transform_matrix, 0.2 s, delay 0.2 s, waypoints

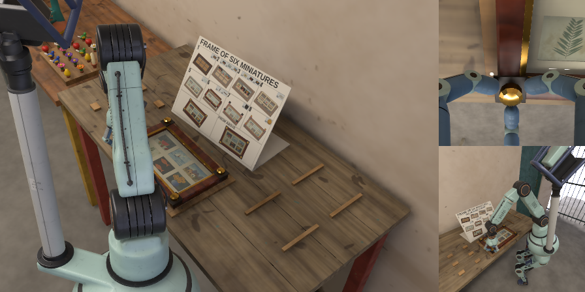R 361 255 40, 0 1 -100, -89 -45 0, 32, tips 0 -24 133, 21 12 133, -21 12 132. Base. Camera -608 -363 1075, 70 20 -69, 29 -96 1
matrix: 0.448 -0.894 -0.002 0.361 -0.894 -0.448 0.009 0.255 -0.009 -0.002 -1.000 0.040; gripper: 0.032; thumb: 0.000 -0.024 0.133; index: 0.021 0.012 0.133; middle: -0.021 0.012 0.132
base: 0.000 0.000 0.000

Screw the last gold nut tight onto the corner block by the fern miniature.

matrix: 0.473 -0.881 0.000 0.361 -0.881 -0.473 0.010 0.255 -0.008 -0.005 -1.000 0.040; gripper: 0.031; middle: -0.021 0.012 0.133
base: -0.001 0.000 0.000
